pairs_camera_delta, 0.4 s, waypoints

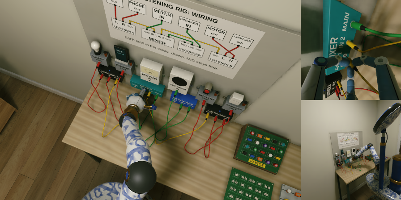R -50 -28 1275, 18 -47 86, -48 72 50, 9, tips 0 -12 131, 11 6 131, -12 6 131. Base. Camera 1282, 1 -38 -93

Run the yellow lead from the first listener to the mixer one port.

position x=+0 y=-3 z=+3 grip=-9 thumb thumb_x=+0 thumb_y=+0 thumb_z=+0 index index_x=-14 index_y=-1 index_z=-10 middle middle_x=+12 middle_y=-3 middle_z=-9
